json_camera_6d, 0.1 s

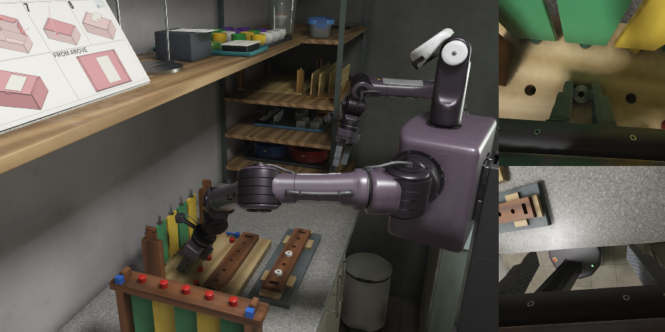R 329 -14 1649, -20 97 15, 43 -5 90, 110. L -200 300 1377, -50 72 49, 35 -35 87, 21. Base. Camera 828, 0 -93 -37
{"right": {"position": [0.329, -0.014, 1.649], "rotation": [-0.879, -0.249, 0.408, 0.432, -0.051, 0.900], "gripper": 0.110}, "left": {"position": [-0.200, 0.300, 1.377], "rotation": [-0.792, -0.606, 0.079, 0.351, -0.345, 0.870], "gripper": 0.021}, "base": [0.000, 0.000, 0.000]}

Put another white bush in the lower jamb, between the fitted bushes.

{"right": {"position": [0.329, -0.014, 1.649], "rotation": [-0.879, -0.249, 0.407, 0.432, -0.051, 0.900], "gripper": 0.110}, "left": {"position": [-0.200, 0.290, 1.373], "rotation": [-0.792, -0.606, 0.078, 0.351, -0.346, 0.870], "gripper": 0.000}, "base": [0.000, 0.000, 0.000]}
